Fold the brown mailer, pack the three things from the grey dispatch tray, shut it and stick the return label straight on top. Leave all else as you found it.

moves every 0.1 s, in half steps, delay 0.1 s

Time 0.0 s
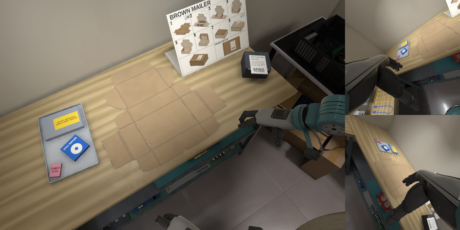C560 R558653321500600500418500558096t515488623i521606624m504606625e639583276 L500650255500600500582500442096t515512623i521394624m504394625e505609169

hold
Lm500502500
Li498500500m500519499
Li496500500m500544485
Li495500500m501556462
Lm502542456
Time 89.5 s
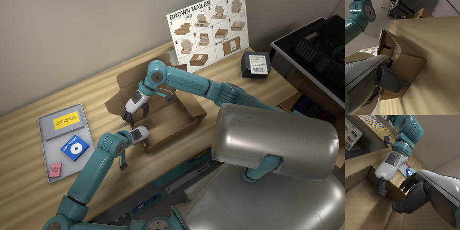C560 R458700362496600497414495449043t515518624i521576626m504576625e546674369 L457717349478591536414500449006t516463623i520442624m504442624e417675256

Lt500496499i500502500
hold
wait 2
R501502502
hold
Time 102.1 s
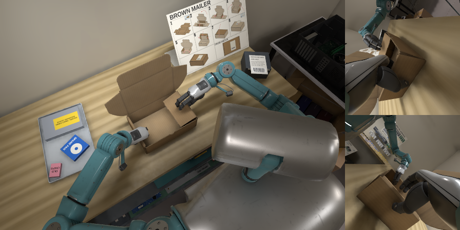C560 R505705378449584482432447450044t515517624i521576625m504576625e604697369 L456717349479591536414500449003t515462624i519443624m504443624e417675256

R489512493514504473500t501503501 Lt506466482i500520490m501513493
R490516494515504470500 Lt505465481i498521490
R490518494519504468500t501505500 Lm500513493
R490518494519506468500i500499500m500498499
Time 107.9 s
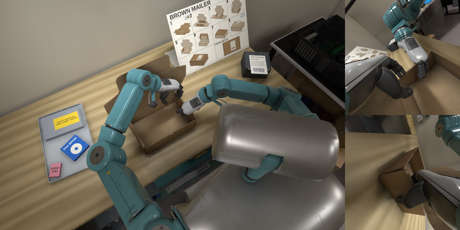C560 R507717379478591536414500448006t514538623i521558625m504559624e605691374 L493699384505600502414505449043t515483624i521424625m505425625e443667308

hold
hold
hold
L504504502
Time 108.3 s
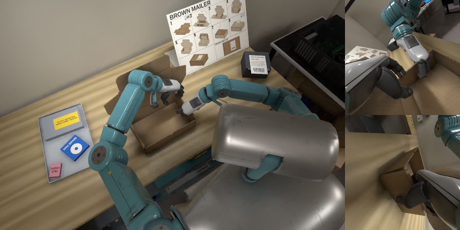C560 R507717379478591536414500448006t514538623i521558625m504559624e606691374 L493700384504600503414505448043t515483624i521424625m505425625e443667309

L506508503
Rt499505498 L505514504
L499520503
L496524500
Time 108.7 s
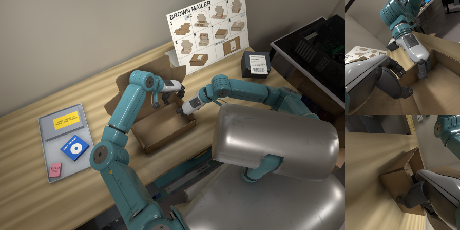C560 R507717379478591536414500448006t513538623i521558625m504559624e606691374 L494701385505600503414506449043t515483624i522424625m505425625e444668309

L494530497
L494534497i499500501
L492538498
L492542498
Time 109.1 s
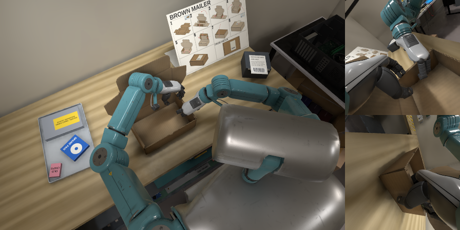C560 R508717379478591536414500448006t512538622i521558625m504559625e606691374 L494702385507600505415509449043t515483624i521424624m505425625e444669308

L492546498
L492546498i500500502
L492546498493498508500
L492546498
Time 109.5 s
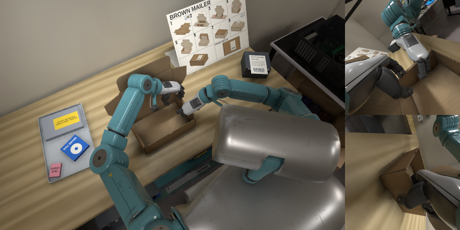C560 R508717379478591536414500448006t512538622i521559625m504559625e606691374 L494702385509599506415511449043t515483624i521424625m505425625e443670307

L492548498
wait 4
Li499501501
Rt502505499
hold
hold
R499500503t501503499i500498499m500499500 L496536500494502513500t500506500i499494501m499493500e506494506
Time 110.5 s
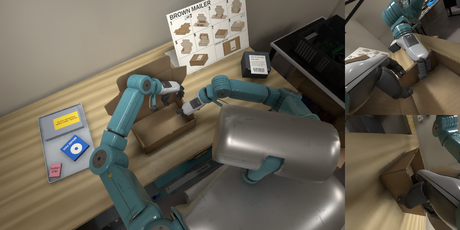C560 R508717379478591536414500448006t512538622i521559625m504559625e606691374 L494702385510599506415512448043t515483624i521424625m505425625e443671307

R499498503t499500500i500499500m500499500 L497524502t500511501i499486501m499488501
R499496503t500499500i500501500m500501500 L498512504t500516500i499478500m500483500
R499496503t500499500i500502500m500502500 L499500503t500518500i498471498m500482500
R497494502t500499499i500503500m500504500 L498484501497500506500t500518499i498473494m500479499
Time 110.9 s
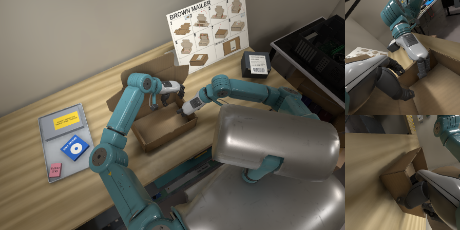C560 R508717379479591536414501448008t512536623i521559625m504559625e606691374 L494702385508600504414509449064t515492625i521414626m504413625e443669308

R498494501t500498500i500503500m500504500 L493466492i501490498m500480499
R500496500t501490501i500509500m500509500 L468460465i502502501m500492500
R502492496t502484501i500514500m500513500 L442464436i502504502m500501501
R509460483t502486501 L422474425498496501500m500505501e425496430
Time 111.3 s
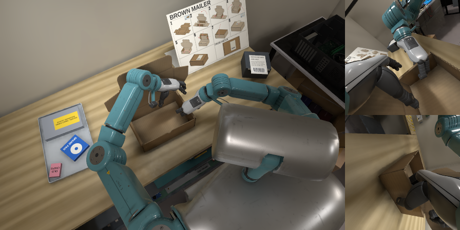C560 R508716380479591536414500448016t512533623i521564625m504565625e605690374 L491696382505600503414506449096t515510624i521392624m504391625e441666307

R518424471t502491501e505468520 L411484431497492499500e431496425
R527408466498502501500 L403494441497488499500
R533410469493506500500t501498500 L400502447498484501500
R549430485481518499500 L397506451498484501500
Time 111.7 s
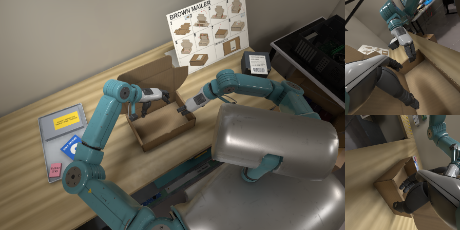C560 R511702375478591536414500449041t515519624i521576625m504575625e606685378 L473692368505600503417505445096t515510624i521396625m504396626e426666291

R566452506472528500500 L396508452498484501500
R575470517468534500500t500499500 L397508454498484501500
R573476522468536500500 L398508453498484501500
R571478523468536500500 L397506454498484501500e476488431
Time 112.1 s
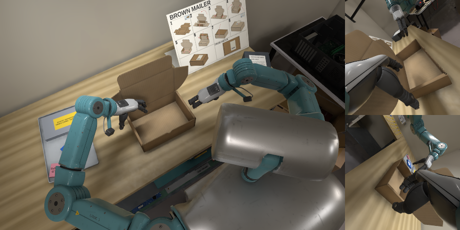C560 R524691374483596524407492465042t515518624i521576625m504575625e617678377 L452694357503600503424505435096t515510624i521396625m504396626e418666275

R568482521468534500500 L395506455498484501500
R544488512479522500500 L395504459498488501500
R515496505 L394504464
L391504471498500501500
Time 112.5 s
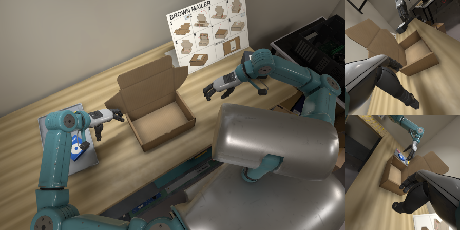C560 R537687377486599507401487489043t515518624i521576625m504575625e632672372 L430694347503600503432504427096t515510624i521396625m504396626e414664262

L389504476497502502500
L391508480
L391516480498496504500
L394530481498484504500
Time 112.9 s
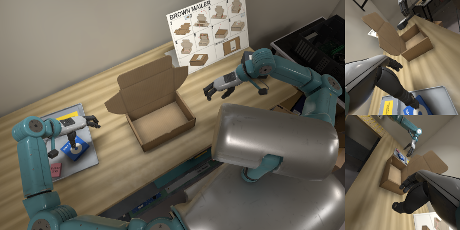C560 R537687377487599507401487490043t515518624i521576625m504575625e632672372 L407695341503600502431503427096t515510624i521396625m504396626e414663262

L406540481496474505500e501492509
L442530487498480504500
L478512494
L498502501499498503500
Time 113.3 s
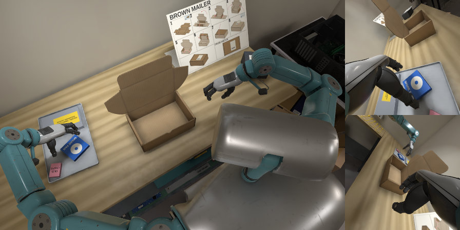C560 R537687377487599507401487489043t515518624i521576625m504575625e632671372 L388702337501600500441501419096t515510624i521396625m504396626e414661265

L501500502
hold
L503520505
L510558517500502500500
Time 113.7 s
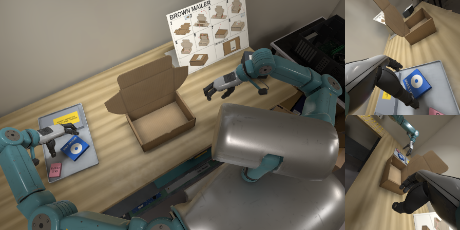C560 R537687377487599507401487489043t515518624i521576625m504575625e632672372 L388702337500600500442500419096t515510624i521396625m504396626e414661264

L514576520500504500500
L510564513
L502546503
R502500499 L500540500
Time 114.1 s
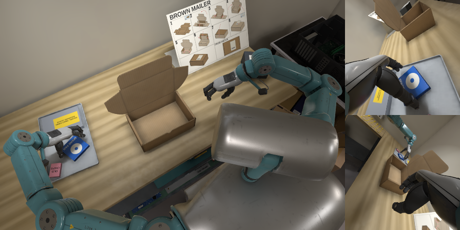C560 R537687377487599507401487489043t515518624i521576625m504575625e632672372 L390714340500600500441500420096t515510624i521396625m504396626e416667267

L500532500
hold
hold
hold
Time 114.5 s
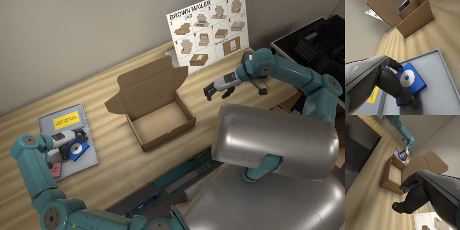C560 R537687377487599507401487489043t515518624i521576625m504575625e632671372 L390720340500600500441500420096t515510624i521396625m504396625e417669268

Lt500495501i500505501m500502500
L500502500t500490501i500510501m500508500
Lt500487501i500513501m500512500
Lt500489500i500510500m500512500
Lt500501500i500499500m500501500
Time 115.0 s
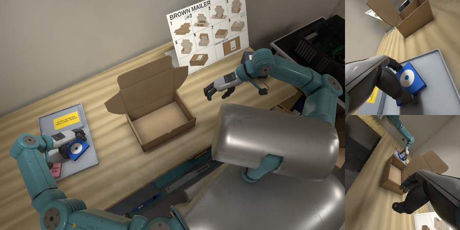C560 R537687377487599507401487489043t515518624i521576625m504575625e632671372 L390720340500600500441500420082t515502625i521405626m504403625e417669268

Lt500494501i499502501
Lt500487501i499507501m500500501
Lt500482501i499511501m500502500
Lt501484501i500512501m500503500
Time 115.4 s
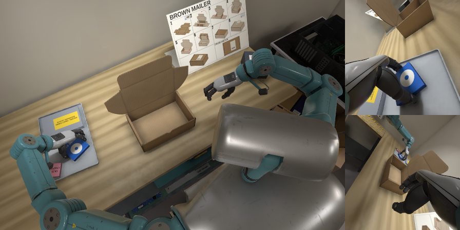C560 R537687377487599507401487489043t515518624i521576625m504575625e632671372 L390720340500600500441500419081t515500625i521405626m504404625e417669268

Lt501483501i500513501m500506500
hold
hold
L500470500
L503438501
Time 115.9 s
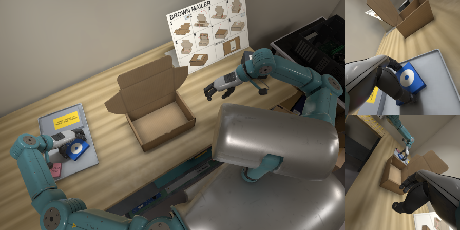C560 R537687377487599507401487489043t515518624i521576625m504575625e632671372 L390720340500600500441500420079t515499625i521405626m504404625e417669268

L519420501500506500500
L542426497500514500500e489474481
L570440497500524500500e491482477
L592456495499532498500e493492481
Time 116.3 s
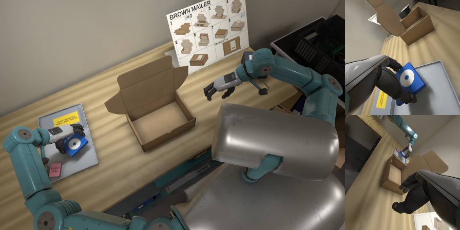C560 R537687377487599507401487489043t515518624i521576625m504575625e632671372 L394706340500600500437500422079t515499625i521406626m504405625e415664265

L605464497499536498500
L606466496499538498500
L608470495501538497500
L609478497501536497500
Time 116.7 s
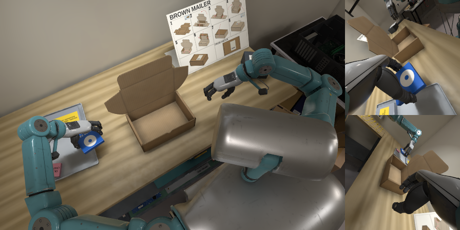C560 R537687377487599507401487489043t515518624i521576625m504575625e632672372 L415698339499600500420499440079t515499625i521406626m504405625e414663262

L608488514499526498500
L607494533499514498500e510506538
L603498546e514504548
L599498551502496499500
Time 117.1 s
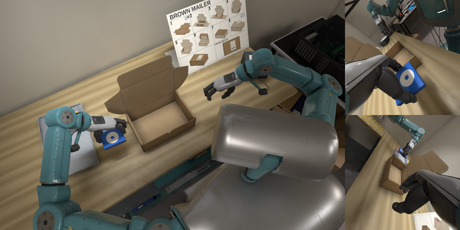C560 R537687377487599507401487489043t515518624i521576625m504575625e632672372 L437695342500600499410499457079t515499625i521406626m504405625e416665267

L598498554502494499500
L597500555502494499500
L593512552500494500500
L583530547
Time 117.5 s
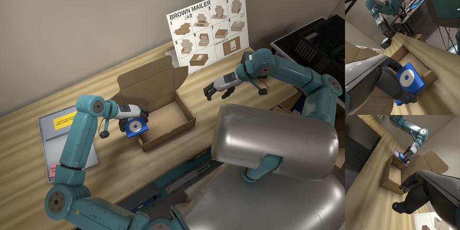C560 R537687377487599507401488489043t515518624i521576625m504575625e632672372 L458695354500600500411500454079t515499625i521406626m504405625e420666279

L555556531501498497500
L524578514501498497500
L505588501502498499500e506536487
L500586500
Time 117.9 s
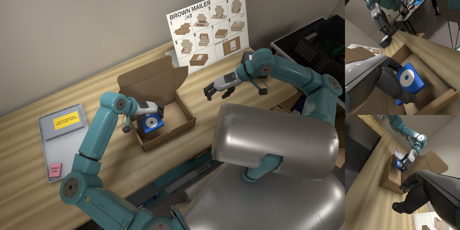C560 R537687377487599507401487489043t515518624i521576625m504575625e632672372 L470705361500600499412500452079t515499625i521406626m504405625e425672286

L498566501
L500544500
L500522500
hold
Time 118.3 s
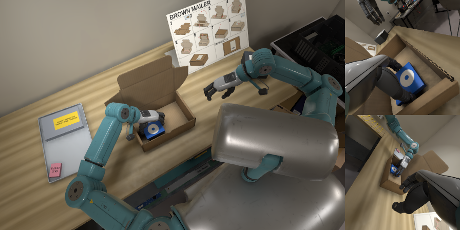C560 R537687377487599507401487489043t515518624i521576625m504575625e632671372 L470720361500600500413500452079t515499625i521406626m504405625e427678284

hold
Lt501487501i500509501m500503501
Lt500496500i500503500m500501500
Lt500501500i500499500m500499500
Lt500501500i500499500m500499500
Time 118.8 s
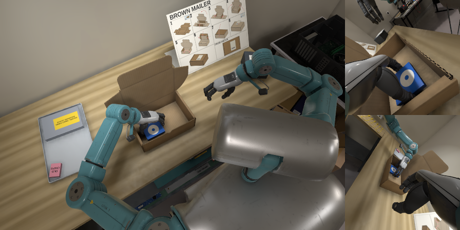C560 R537687377487599507401487489043t515518624i521576625m504575625e632671372 L470721361500600500413500452081t515501625i521405626m504404625e427678284

Lt500501500i500498500m500498500
Lt500501500i500498500m500497500
Lt500502501i500497501m500496500
Lm500496500
Lm500496500
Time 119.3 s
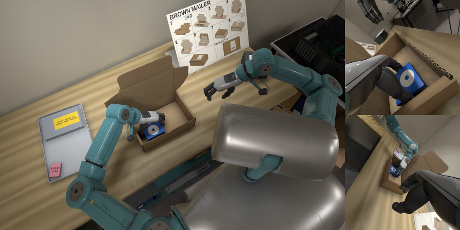C560 R537687377487599507401487489043t515518624i521576625m504575625e632671372 L470721361500600500413500452088t515504625i521401626m504401625e427678284

Li500501500
L500494500
L500464500
L500430500t500501500
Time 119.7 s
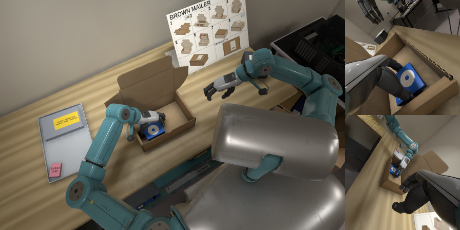C560 R537687377487599507401487489043t515518624i521576625m504575625e632671372 L470720361500600500412500452090t515504625i521401626m504398625e427678284

L500414500t500502499i500499499m500501500
L496414498i500498499
L484422493500496500500
L468434484500488500500t500501500e477464481
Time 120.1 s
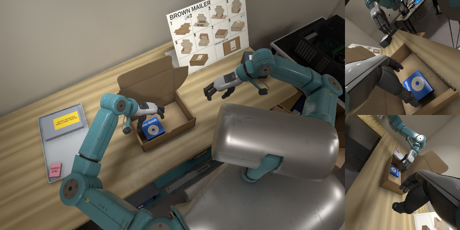C560 R537687377487599507401487489043t515518624i521576625m504575625e632671372 L470702360500600500413500451091t515506625i521400625m504399625e425671286

L439464471500478500500e467474452
L416492459499472498500
L405508451499468498500
L403508452500466500500
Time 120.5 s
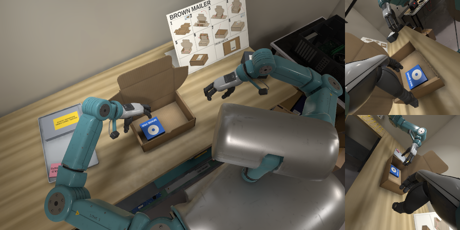C560 R537687377487599507401487489043t515518624i521576625m504575625e632671372 L456696353501600500422501437093t515507625i521400625m504399625e419667277

L404508454498466501500
L404508454498466501500
L403506452500468500500
L403508452500468500500
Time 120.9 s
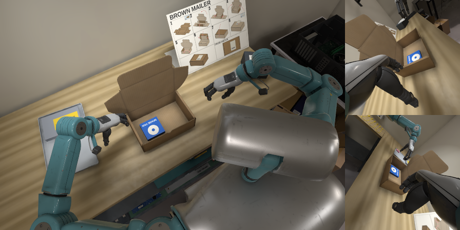C560 R537687377487599507401487489043t515518624i521576625m504575625e632671372 L436698343500600500440500420093t515507625i521400625m504399625e414666259

L403508452500466500500e494478430
L404508454498466501500
L403506452498466501500
L403506452500468500500
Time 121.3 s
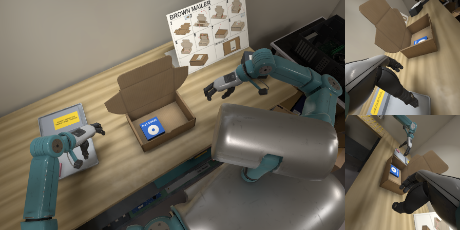C560 R537687377487599507401487489043t515518624i521576625m504575625e632672372 L415699333501600500461500408093t515507625i521400625m504399625e413662244

L403508452501468502500
L404508454500466500500
L404506454500466500500
L405508451498466501500
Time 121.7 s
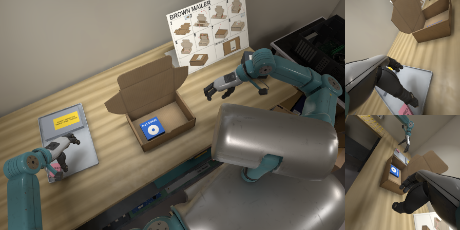C560 R537687377487599507401487489043t515518624i521576625m504575625e632672372 L395700322501600500485501401093t515507625i521400625m504399625e414659234

L403506452499466503500
L410506457499470503500
L444504472500482500500
L480502489500492500500
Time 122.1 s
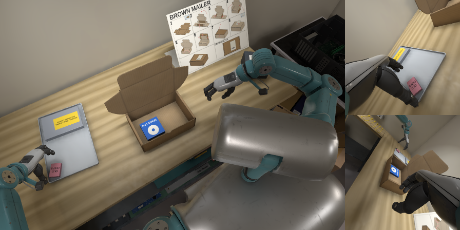C560 R537687377487599507401487489043t515518624i521576625m504575625e632672372 L376702313501600500507500400093t515507625i521400625m504399625e415657230

hold
hold
hold
L499520510t500496500i500507500m500506500
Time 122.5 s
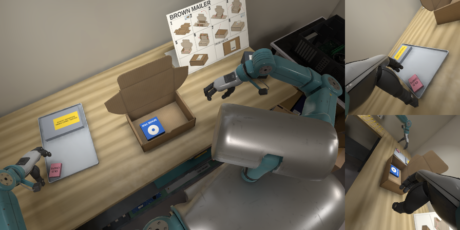C560 R537687377487599507401487489043t515518624i521576625m504575625e632672372 L375702312501600500509500400093t515507625i521400625m504399625e415657230

L497538518t500490500i500512500m500512500
L496548521t500490500i500513500m500512500
L496546516t500491499i500505500m500505500e498512517
L497536511t500498499i500503500m500505500
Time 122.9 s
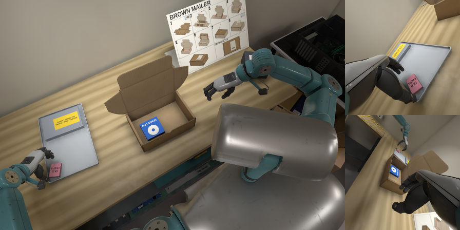C560 R537687377487599507401487489043t515518624i521576625m504575625e632672372 L374710315501600500509500400071t515497625i521412625m504410625e415660233

L500526507t500497500m500503500
L499524503t500495500i500505500m500503500
L500520500t500498500i500501500
L500520500t500499500
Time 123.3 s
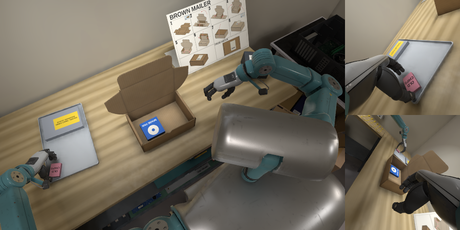C560 R537687377487599507401487489043t515518624i521576625m504575625e632672372 L374715317501600500509500400063t515492624i521415625m504413625e415662235

L500520500
L500522500
L500520500
hold
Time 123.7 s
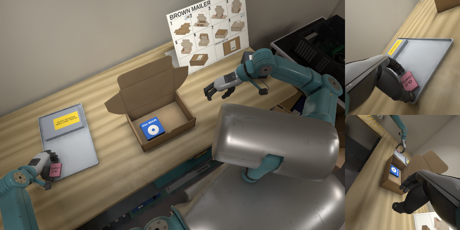C560 R538687377487599507401487489043t515518624i521576625m504575625e632671372 L374718317500600500509500400065t515493624i521414625m504414625e415663235

hold
L501512497
L501504497
L499502503t500499500
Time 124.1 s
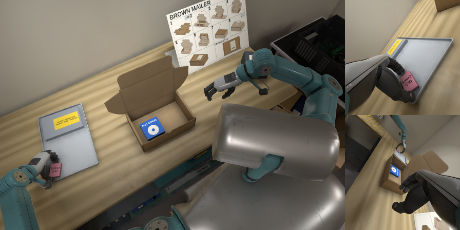C560 R537687377487599507401487489043t515518624i521576625m504575625e632672372 L374718317500600499509499400064t515493624i521414625m504414625e415663236

L500504507
L501508509
L500510507
L499508505
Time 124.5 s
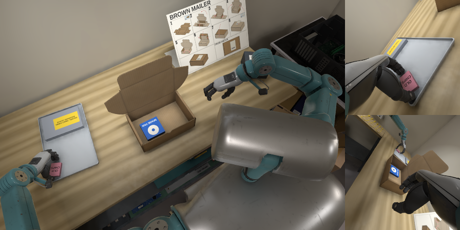C560 R537687377487599507401487489043t515518624i521576625m504575625e632672372 L374719318501600500509500400064t515493624i521414625m504414625e415664236

L500508504
L500506504
hold
hold
hold
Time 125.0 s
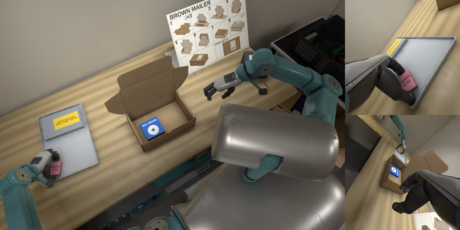C560 R537687377487599507401487489043t515518624i521576625m504575625e632671372 L374720319500600500509500400063t515493624i521414625m504415625e415665237

Lt500493500i500506500m500505500
Lt500488500i500512500m500511500
Lt500488500i500512500m500512500
Lt500494500i500503500m500501500
Lt501488499i499504500m500500499
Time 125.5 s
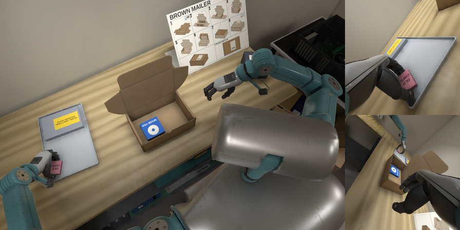C560 R537687377487599507401487489043t515518624i521576625m504575625e632672372 L374720319500600500509500400051t515488624i521422625m504421625e415665237

Lt501481498i499508499m500502499
Lt501482498
Lt501482497i500512498m500507499
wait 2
L500468500
L504436500
